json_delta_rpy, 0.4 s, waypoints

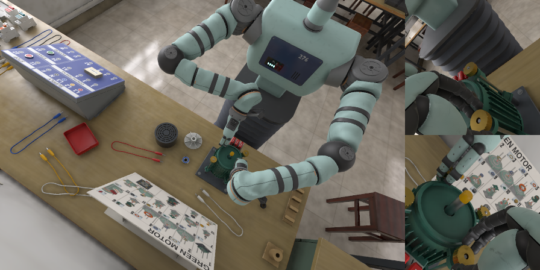R 370 -46 975, 0 0 -100, 100 0 0, 23, tips 14 21 104, 20 57 105, 5 56 104. L 466 50 975, 0 0 -100, 97 25 0, 26, tips 12 -20 105, 20 -59 105, 5 -59 106. Base. Camera 748 -48 1659, -45 -11 -89, -51 85 15

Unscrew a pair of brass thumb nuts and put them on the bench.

{"right": {"position": {"x": 0.5, "y": -0.5, "z": -0.6}, "rotation": {"roll": 0.0, "pitch": 0.1, "yaw": -0.5}, "grip": 0.26, "thumb": {"thumb_x": -1.0, "thumb_y": -1.0, "thumb_z": 0.0}, "index": {"index_x": 0.0, "index_y": -4.0, "index_z": 0.0}, "middle": {"middle_x": 0.0, "middle_y": -2.0, "middle_z": 1.0}}, "left": {"position": {"x": 0.0, "y": 0.6, "z": -0.5}, "rotation": {"roll": 0.1, "pitch": 0.1, "yaw": -0.5}, "grip": 0.19, "thumb": {"thumb_x": 1.0, "thumb_y": -6.0, "thumb_z": 0.0}, "index": {"index_x": 0.0, "index_y": 5.0, "index_z": 0.0}, "middle": {"middle_x": 0.0, "middle_y": 5.0, "middle_z": 0.0}}, "base": {"forward": 0.1, "left": 0.0, "turn_left": 0.0}}
